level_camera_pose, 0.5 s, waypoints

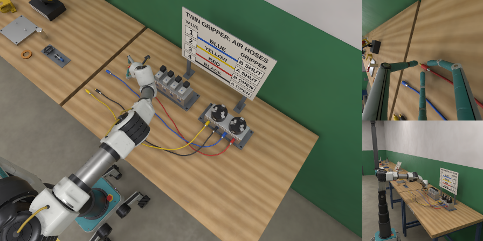R -273 1085 774, -38 67 64, 34 74 -58, 31, tips 0 -22 199, 19 10 199, -19 11 199. Camera 1998, 0 92 38, 100 -1 0
R432771444462567564534574442031t500500500i500500500m500500500

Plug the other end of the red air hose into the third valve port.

R430777445461567564534575443015t500508498i490495498m509495498
